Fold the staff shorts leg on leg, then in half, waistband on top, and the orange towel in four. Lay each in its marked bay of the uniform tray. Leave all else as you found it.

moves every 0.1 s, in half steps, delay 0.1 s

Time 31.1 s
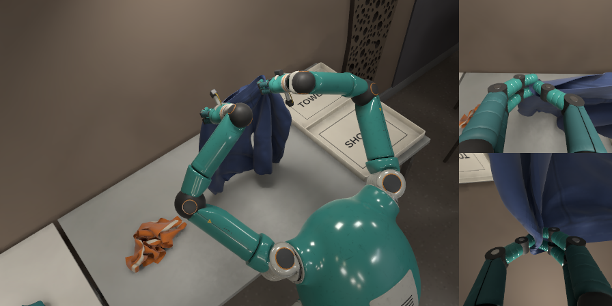C550 R516768553453558567418501442000t500494642i512508645m488508645e600775541 L467767519453559566581500558000t500504642i512495644m488493644e455778436

hold
hold
hold
hold
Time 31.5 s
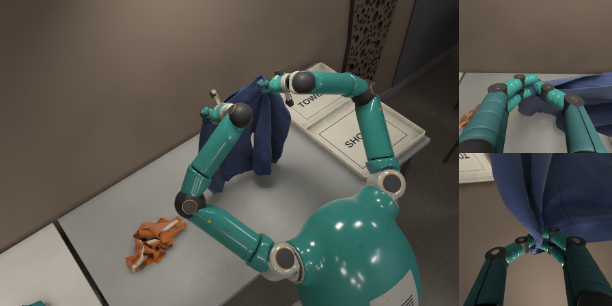C550 R516768553453558567418501442000t500494642i512508645m488508645e600775541 L467767519453559566581500558000t500504642i512495644m488493644e455778436

hold
hold
hold
hold
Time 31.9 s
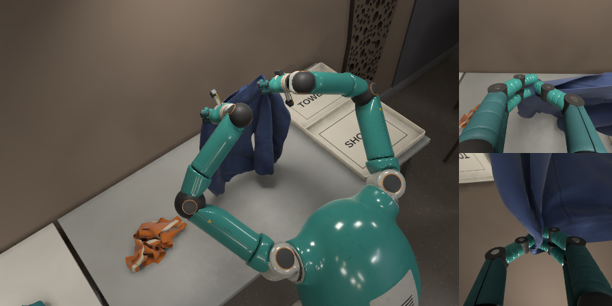C550 R516768553453558567418501442000t500494642i512508645m488508645e600775541 L467767519453559566581500558000t500504642i512495644m488493644e455778436

hold
hold
hold
hold
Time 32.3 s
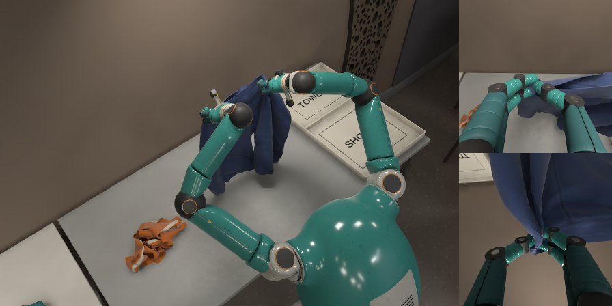C550 R516768553453558567418501442000t500494642i512508645m488508645e600775541 L467767519453559566581500558000t500504642i512495644m488493644e455778436

hold
hold
hold
hold
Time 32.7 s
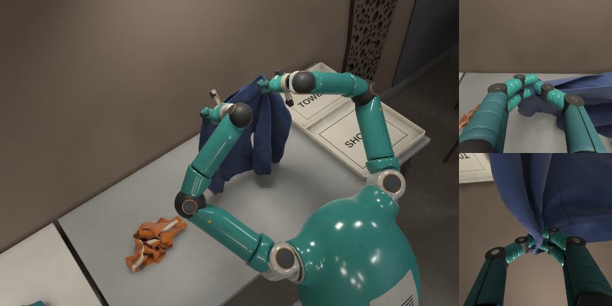C550 R516768553453558567418501442000t500494642i512508645m488508645e600775541 L467767519453559566581500558000t500504642i512495644m488493644e455778436

hold
hold
hold
hold
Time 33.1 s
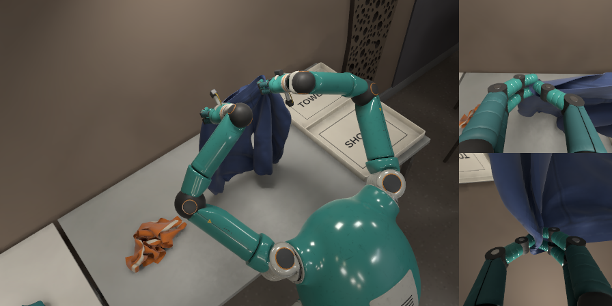C550 R516768553453558567418501442000t500494642i512508645m488508645e600775541 L467767519453559566581500558000t500504642i512495644m488493644e455778436

hold
hold
hold
hold
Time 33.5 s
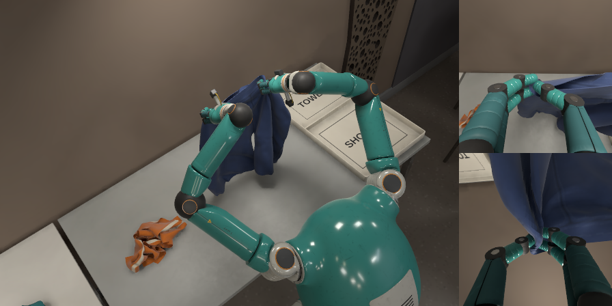C550 R516768553453558567418501442000t500494642i512508645m488508645e600775541 L467767519453559566581500558000t500504642i512495644m488493644e455778436

hold
hold
hold
hold
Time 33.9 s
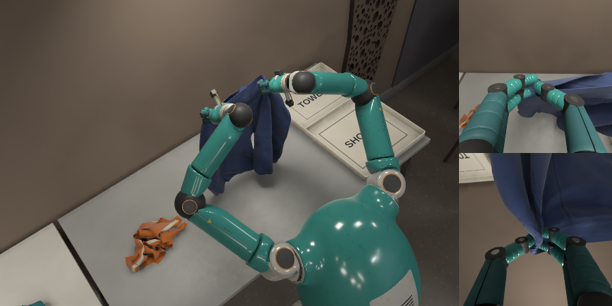C550 R516768553453558567418501442000t500494642i512508645m488508645e600775541 L467767519453559566581500558000t500504642i512495644m488493644e455778436

hold
hold
hold
hold
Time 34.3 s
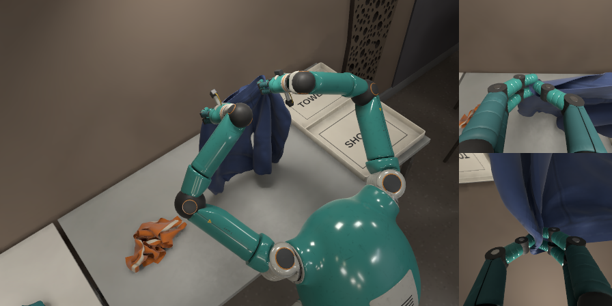C550 R516768553453558567418501442000t500494642i512508645m488508645e600775541 L467767519453559566581500558000t500504642i512495644m488493644e455778436

hold
hold
hold
hold
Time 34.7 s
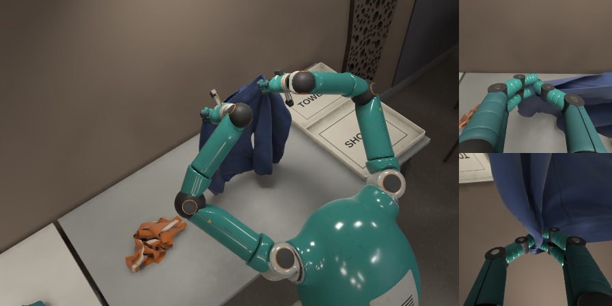C550 R516768553453558567418501442000t500494642i512508645m488508645e600775541 L467767519453559566581500558000t500504642i512495644m488493644e455778436

hold
hold
hold
R493498517501500502500e506498500 L495500515504500502500
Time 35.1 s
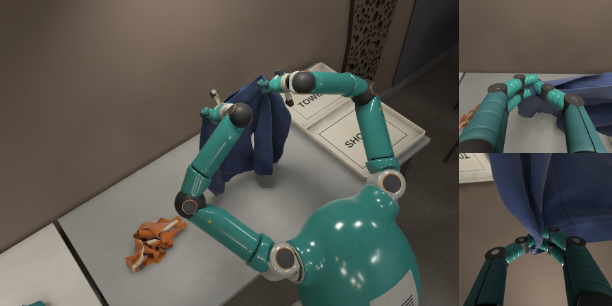C550 R516768553453558567418501442000t500494642i512508645m488508645e600775541 L467767519453559566581500558000t500504642i512495644m488493644e455778436

R487496533504500505500 L488500532505502503500
R480496547505500506500 L484502549507502505500
R474498558508500506500 L481502560508500506500
R474498561509500508500 L478500562509500508500
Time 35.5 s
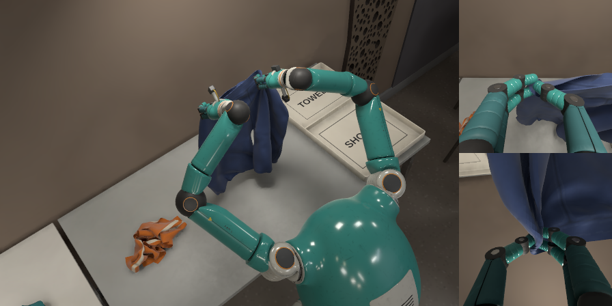C550 R511767565451553569418500442000t500494642i512508645m488508645e600776542 L463767531451553569582500558000t500504642i512495644m488493644e456780440

R475498562509500508500 L479500561509500508500
R475498562509500508500 L479500561512500508500
R475500562509500508500 L478502562511502506500
R476504561508500506500 L478504562508502506500
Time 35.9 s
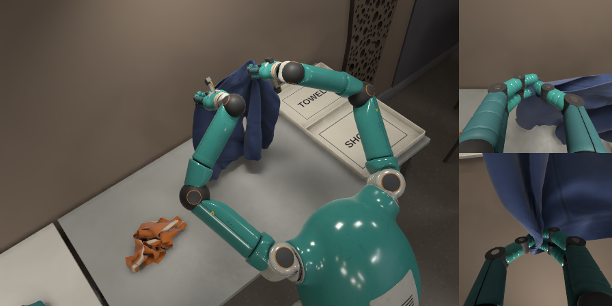C550 R506767577449546572418499442000t500494642i512508645m488508645e598780544 L459767543449546573582500557000t500504642i512495644m488493644e458782446

R476504561508500506500 L478504562508500506500
R476508561508500506500e491514505 L479508561508500506500
R477514558507500505500e491516505 L478514560507500505500
R480524553507500505500e494520508 L480524553507500505500
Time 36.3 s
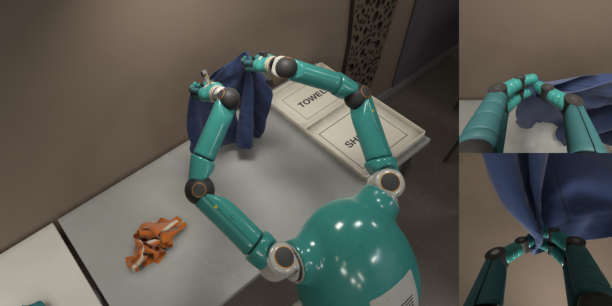C550 R500770591447540575418499442000t500494642i512508645m488508645e596784545 L453770558447540575582500557000t500504642i512495644m488493644e461785453

R485534543505500503500 L485534540507500505500
R498546515500500500500 L498550515503500500500
R509556492496500498500 L509556492496500495500
R514560480493500495500 L513560478493500495500
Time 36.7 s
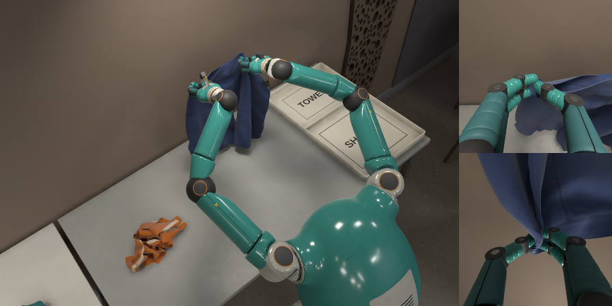C550 R500781594447541575418500442000t500494642i512508645m488508645e598789548 L453781560447541575582500558000t500504642i512495644m488493644e459790455

R516560475493500495500 L516560475493500495500
R517560474492500494500 L516562475492500494500
R517560474489500494500 L520560474491500492500e483514483
R520556472488500492500 L520556469488500492500e484508482
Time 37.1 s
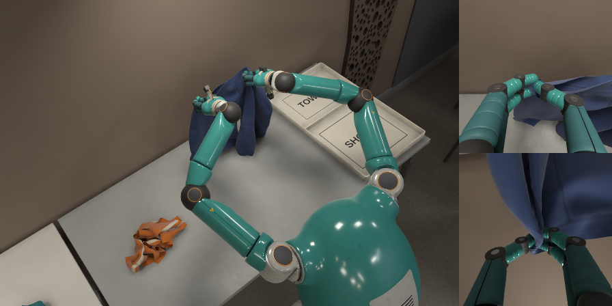C550 R503793589449547572418499442000t500494642i512508645m488508645e602794550 L456793555449546573582499558000t500504642i512495644m488493644e455794451

R522554467489500491500 L522552467488500492500
R523550466489500491500 L522550465488500492500
R524552463488500492500 L524552463488500492500
R525546462488500492500 L525548462488500492500
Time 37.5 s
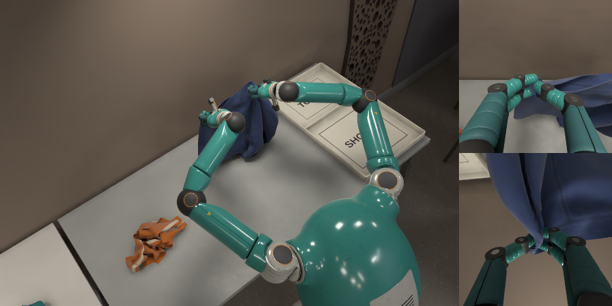C550 R509806580452556567418499442000t500494642i512508645m488508645e606796552 L462806547452556568582500558000t500504642i512495644m488493644e452797448

R527546461488500492500 L524546460488500492500
R525546459488500492500e517502501 L525546459488500492500
R524546458489500491500 L525544456489500491500
R525544456489500491500 L525544456489500491500
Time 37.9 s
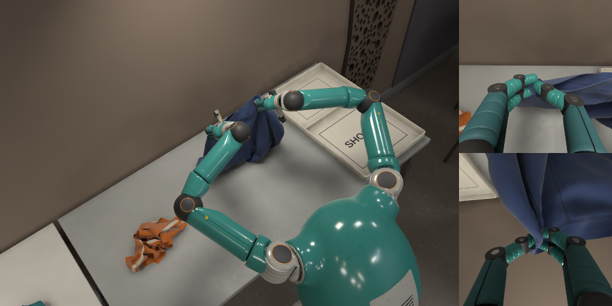C550 R514815573455563563418500442000t500494642i512508645m488508645e610797552 L467815539455563563582500558000t500504642i512495644m488493644e449800445

R525542456488500492500 L525542456488500492500
R527542458488500492500 L524544458488500492500
R527544458488500492500 L524544458488500492500
R524544458488500492500 L525544456488500492500
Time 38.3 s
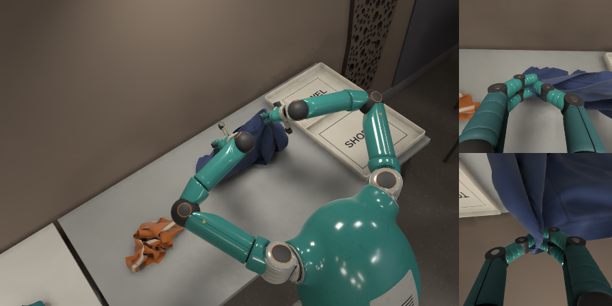C550 R520824563459571557419499442000t500494642i512508645m488508645e613799553 L472825529459571558582500557000t500504642i512495644m488493644e447802442

R524544458489500491500 L525544456488500492500
R524546458488500489500i500483492 L524546458486500491500i500516492e491508489
R522546459486500491500 L522546459486500491500e492506488
R522546459486500491500 L522544459488500492500
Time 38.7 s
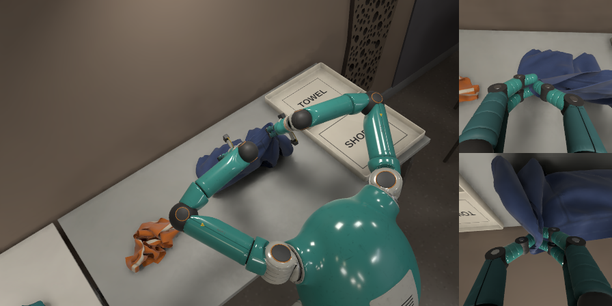C550 R525834554463578551419499442000t500494642i512508645m488508645e613801553 L477834520464578551582500557000t500504642i512495645m488493644e445804440

R524548458486500491500 L523546456488500492500
R521544455488500492500 L521544455486500491500
R520544456489500491500e496504501 L520544456486500491500
R520544456488500489500 L520546456486500491500
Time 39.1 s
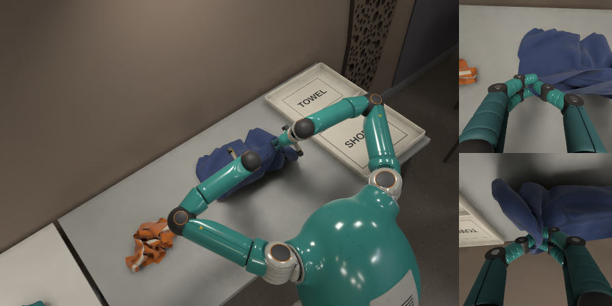C550 R530845544468584544419500442000t500494642i512508645m488508645e613804554 L482845510469584544582500557000t500504642i512495645m488493644e444807437

R518544454486500491500 L518544454486500491500
R518546454486500491500 L517544453488500492500
R517544456486500491500 L517544453488500492500
R516544454486500491500 L514546453486500491500
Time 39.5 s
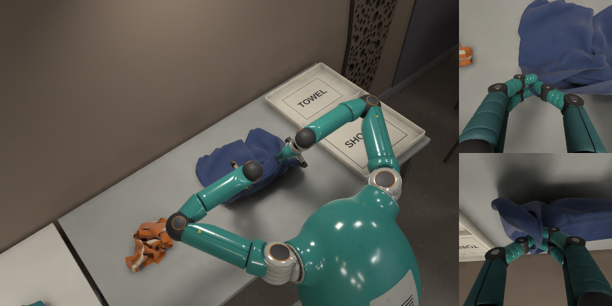C550 R534855534474590535419499442000t500494642i512508645m488508645e610807555 L486855500475590536582500557000t500504642i512495645m488493644e442811434

R514546453486500491500 L513546454486500491500
R510546454486500491500 L510546454486500491500
R506546452486500491500 L506546452486500491500m500516493
R500544452486500491500 L500544452486500491500
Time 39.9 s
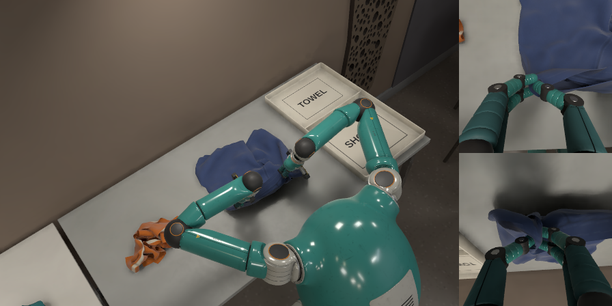C550 R536865523481595526419499442000t500494642i512508645m488508645e605812555 L489865490481594527582500557000t500504642i512495645m488493644e440816430

R496542450486500491500 L496542450486500491500m500516492e487508458
R490540450486500491500 L490540450486500491500t500481488
R485540449489500491500 L485538449488500492500
R484534455491500492500 L484534455491500492500
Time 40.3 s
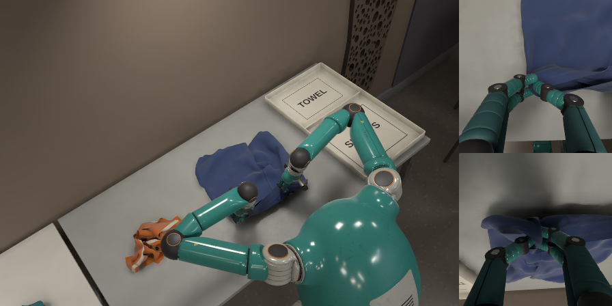C550 R534874512487598517418500442000t500494642i512508645m488508645e595818554 L487874479487598518582500557000t500504642i512495645m488493645e437818420

R485528462492500494500 L485530462492500494500
R490522471493500495500 L489522472493500495500
R491514481495500497500 L491514481495500497500
R495506491 L495506488
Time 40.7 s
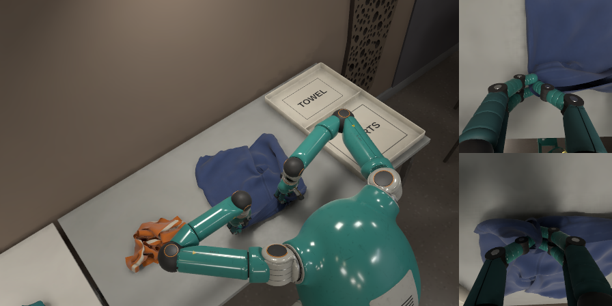C550 R532879506491599512418500442000t500494642i512508645m488508645e588822552 L484879472491599513582500557000t500503642i512495645m488493645e437819412

R499502496 L499502496499500498500
hold
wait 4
Rt500514493i500487495m500488495
R500502500t500500499i500499499m500500499
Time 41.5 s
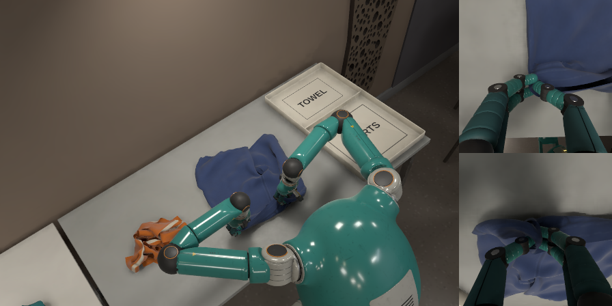C550 R532879505491599512418500442000t500494643i512508645m488508645e588822552 L484880472491599513582500557000t500503642i512495645m488493645e437819412

Rt500491503i500506501m500507502
R500502500t500489503i500508501m500508502
Rt500490503i500508501m500508502
Ri500504501m500504501
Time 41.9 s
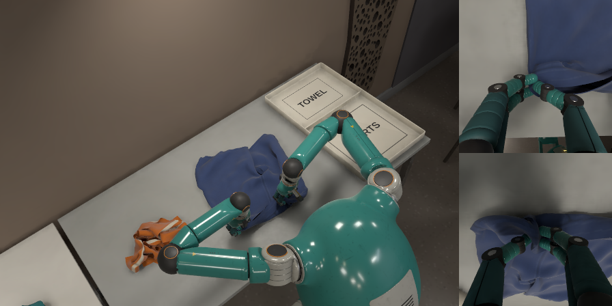C550 R532880505491599512418500442016t500483646i512516646m488516647e588823552 L484880472491599513582500557000t500503642i512495645m488493645e437819412

Rt500499500i500501500m500501500
Rt500497500i500504500m500504500
R501500502t500492500i500509500m500509500
Rt500492500i500508500
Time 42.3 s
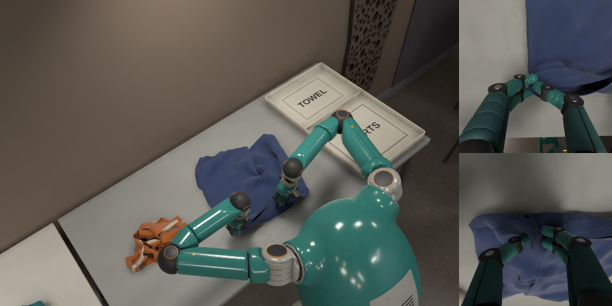C550 R532880505491599512418500442022t500480646i512519647m488519647e588823552 L484880472491599513582500557000t500503642i512495645m488493645e437819412

hold
hold
Ri500501500
Rt500497500i500504500m500503500
R502500499t500495500i500505500m500505500
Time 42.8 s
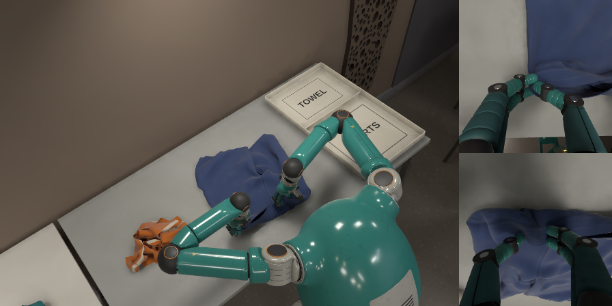C550 R532880505491599512418500442036t500473646i512526647m488526647e588823552 L484880472491599513582500557000t500503642i512495645m488493645e437819412

Rt500497500i500503500m500503500
R500498500t500494500i500506500m500506500
hold
R501498502
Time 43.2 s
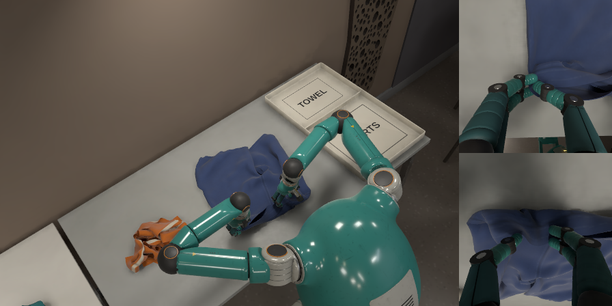C550 R532880505491599512418500442047t500467646i512532647m488532647e588822552 L484880472491599513582500557000t500503642i512495645m488493645e437819412

hold
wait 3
R500498500
R502486499
R502474499497500500500
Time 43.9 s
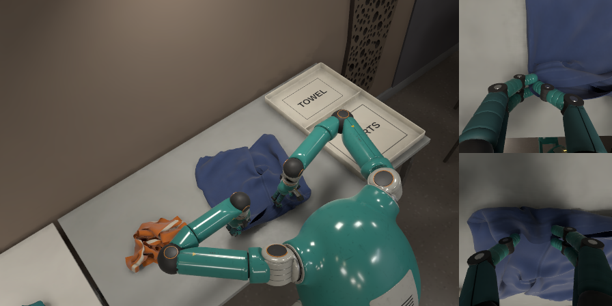C550 R532879505491599512418500442049t500466646i512533647m488533647e589822552 L484880472491599513582500557000t500503642i512495645m488493645e437819412

R506462500495500497500
R514454504495502494500e513466502
R522456507495502494500
R531462510493500495500
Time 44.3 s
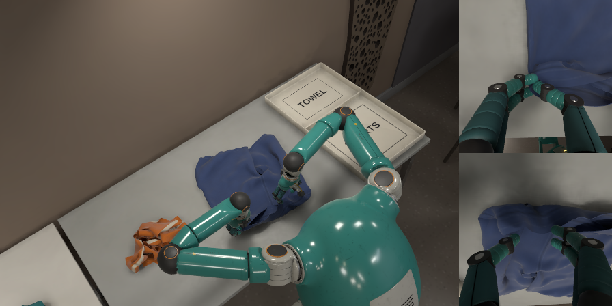C550 R534870506494599509418500443049t500466646i512533647m488533647e592816553 L484879472491599513582500557000t500503642i512495645m488493645e437819412

R539472517492500494500
R544480520493500495500
R545486521493500495500
R543490521
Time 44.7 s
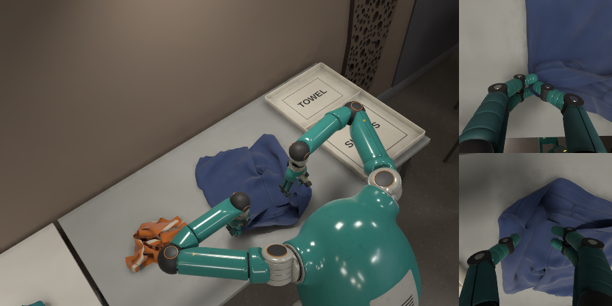C550 R543865509497600503418499443049t500466646i512533647m488533647e603813555 L484880472492599513582500557000t500503642i512495645m488493645e437819412

R538494519496500495500
R534496518
R526498514497500497500
R516500510
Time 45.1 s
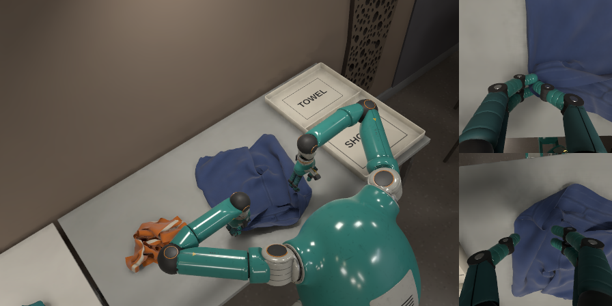C550 R552863513499600500418500443049t500466646i512533647m488533647e613813555 L484880472492599513582500557000t500503642i512495645m488493645e437819412

R508500503
hold
hold
hold
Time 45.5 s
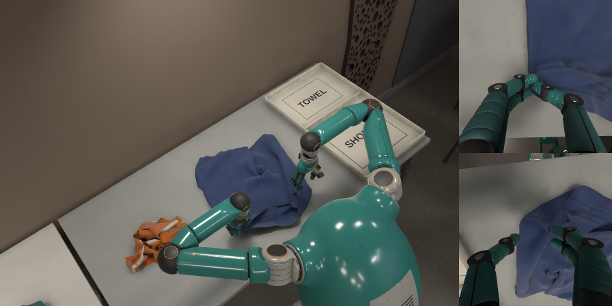C550 R553863514500600500418500443049t500466646i512533647m488533647e614813555 L484880472491599513582500557000t500503642i512495645m488493645e437819412

hold
hold
R498500501500492500500
R498502501500484500500
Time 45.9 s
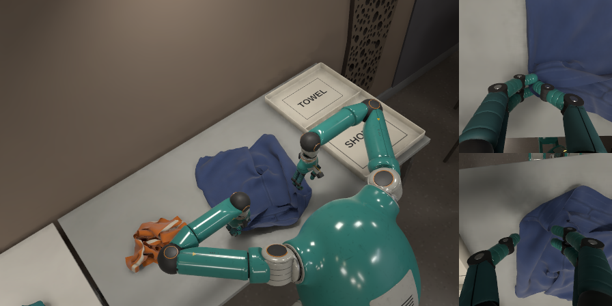C550 R553863514500600500419500441049t500466646i512533647m488533647e614813555 L484880472491599513582500557000t500503642i512495645m488493645e437819412

R499502498500476500500
R497504497500472500500t500501500i500499500m500499500
R496506498500470500500
R496506498500470500500t500502500
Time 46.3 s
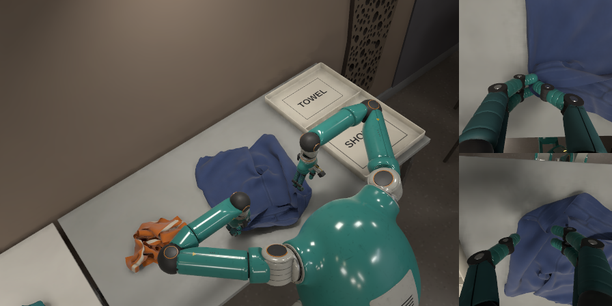C550 R552864514500600500431500428049t500466646i512533647m488532647e613814556 L484880472491599513582500557000t500503642i512495645m488493645e437819412

R496508498500470500500t500501500
R496510498500470500500i500499500e494502500
R497510500500470500500
R497510500500470500500m500499500
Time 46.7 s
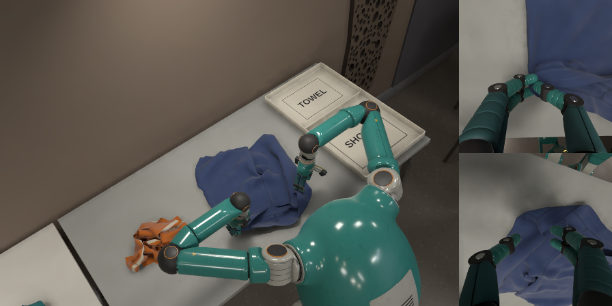C550 R551866513500600500451500413047t500467646i512532647m488532647e612815556 L484880472491599513582500557000t500503642i512495645m488493645e437819412

R496512498500470500500
R496514498500470500500
R497514497500470500500
R497514497500470500500t500502500m500499500
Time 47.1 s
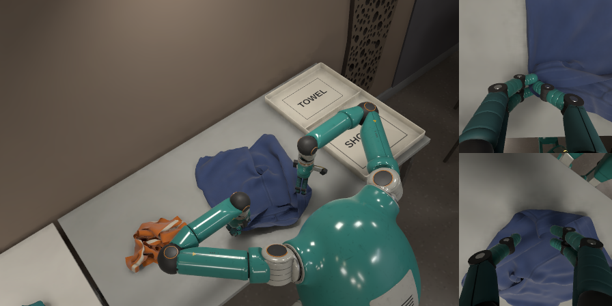C550 R551869513500600500470500405047t500467646i512531647m488531647e611818556 L484880472491599513582500557000t500503642i512495645m488493645e437819412

R497514500500470500500t500501500i500499500
R497514500500470500500
R496514498501470502500
R496516498501470502500i500499500
